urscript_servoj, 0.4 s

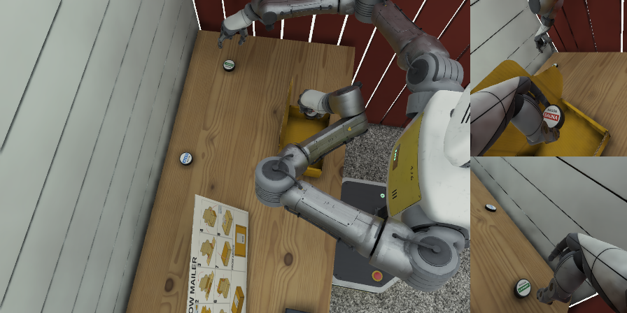R joints 27 66 -29 85 83 -39 -17, 696 -507 146, 19 8 -98, 89 41 21, 42, tips 12 11 134, 16 91 136, 7 47 80, -11 43 72. L joints 86 -2 -95 114 39 -92 116, 365 -257 176, 0 0 -100, -92 39 0, 30, tips 13 -17 134, 17 -78 136, 7 -48 68, -11 -46 60. Torso joints 782. Base. Camera 428 355 1388, 13 -31 -94, -98 -18 -7
servoj([0.4786, 1.1603, -0.5084, 1.4818, 1.4514, -0.6837, -0.2907]) # right
rq_move(151) # right
set_thumb([0.012, 0.011, 0.134]) # right
set_index([0.016, 0.091, 0.136]) # right
set_middle([0.007, 0.047, 0.080]) # right
set_ring([-0.011, 0.043, 0.072]) # right
servoj([1.4956, -0.0413, -1.6622, 1.9831, 0.6723, -1.6009, 2.0297]) # left
rq_move(182) # left
set_thumb([0.013, -0.017, 0.134]) # left
set_index([0.017, -0.078, 0.136]) # left
set_middle([0.007, -0.048, 0.068]) # left
set_ring([-0.011, -0.046, 0.060]) # left
set_torso([0.782])
set_base([0.000, 0.000, 0.0000])

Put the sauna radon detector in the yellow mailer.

servoj([0.4791, 1.1615, -0.5080, 1.4831, 1.4519, -0.6849, -0.2895]) # right
set_thumb([0.012, 0.010, 0.134]) # right
set_ring([-0.011, 0.043, 0.071]) # right
servoj([1.2809, -0.0833, -1.7949, 1.8441, 0.4874, -1.5789, 2.0242]) # left
rq_move(220) # left
set_thumb([0.014, -0.033, 0.132]) # left
set_index([0.017, -0.064, 0.133]) # left
set_ring([-0.011, -0.045, 0.061]) # left
set_torso([0.781])
